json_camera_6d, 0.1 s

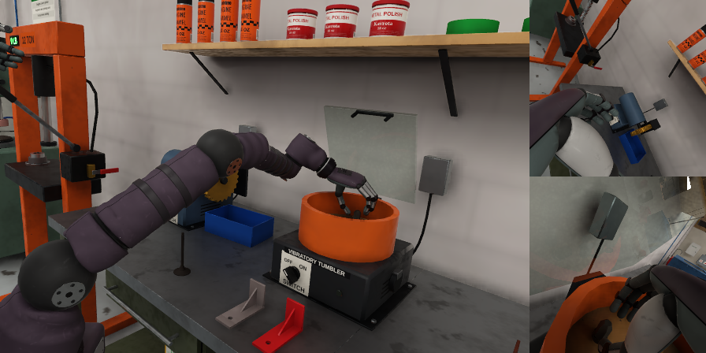R 276 98 1105, 28 90 32, 92 -17 -34, 37, tips 15 15 139, 21 68 140, 4 67 140, -12 68 136, -27 71 121. L -558 -296 816, 88 26 40, 44 -10 -89, 114, tips 15 24 137, 21 -109 141, 4 -109 141, -13 -110 136, -28 -111 118. Camera 547, 7 -97 -24
{"right": {"position": [0.276, 0.098, 1.105], "rotation": [0.256, -0.395, 0.882, 0.924, -0.168, -0.343], "gripper": 0.037, "thumb": [0.015, 0.015, 0.139], "index": [0.021, 0.068, 0.140], "middle": [0.004, 0.067, 0.140], "ring": [-0.012, 0.068, 0.136], "little": [-0.027, 0.071, 0.121]}, "left": {"position": [-0.558, -0.296, 0.816], "rotation": [0.194, -0.959, 0.206, 0.437, -0.103, -0.893], "gripper": 0.114, "thumb": [0.015, 0.024, 0.137], "index": [0.021, -0.109, 0.141], "middle": [0.004, -0.109, 0.141], "ring": [-0.013, -0.110, 0.136], "little": [-0.028, -0.111, 0.118]}}

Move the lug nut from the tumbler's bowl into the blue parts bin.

{"right": {"position": [0.278, 0.108, 1.112], "rotation": [0.255, -0.399, 0.881, 0.923, -0.169, -0.344], "gripper": 0.034, "thumb": [0.015, 0.017, 0.140], "index": [0.021, 0.067, 0.140], "middle": [0.004, 0.067, 0.140], "ring": [-0.012, 0.068, 0.136], "little": [-0.027, 0.072, 0.121]}, "left": {"position": [-0.558, -0.296, 0.816], "rotation": [0.193, -0.960, 0.204, 0.436, -0.103, -0.894], "gripper": 0.114, "thumb": [0.015, 0.024, 0.137], "index": [0.021, -0.109, 0.141], "middle": [0.004, -0.109, 0.141], "ring": [-0.013, -0.110, 0.136], "little": [-0.028, -0.111, 0.118]}}
